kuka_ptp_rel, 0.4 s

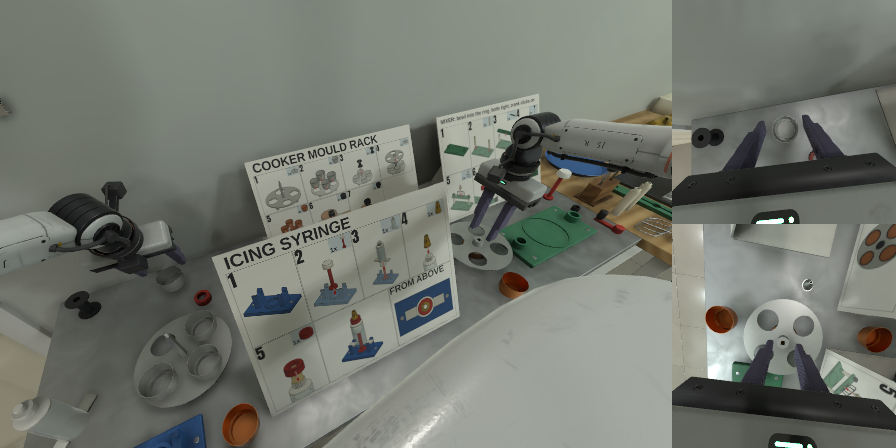R joints 74 94 -89 83 -87 75 -95, 325 -632 876, 0 0 -100, 99 -14 0, 40. L joints 93 10 -117 63 -97 48 51, 670 57 876, 45 -8 -89, -18 -98 0, 68. Torso joints 387. Base. Camera 138 -47 1360, 59 -41 -69, -57 -82 0

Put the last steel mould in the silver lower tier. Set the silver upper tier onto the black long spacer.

R: PTP_REL {A1 -2.08, A2 -0.73, A3 -1.78, A4 -0.50, A5 0.66, A6 -3.80, A7 -0.02}
L: PTP_REL {A1 -2.58, A2 -0.81, A3 -0.79, A4 -1.68, A5 -1.52, A6 -1.90, A7 0.65}
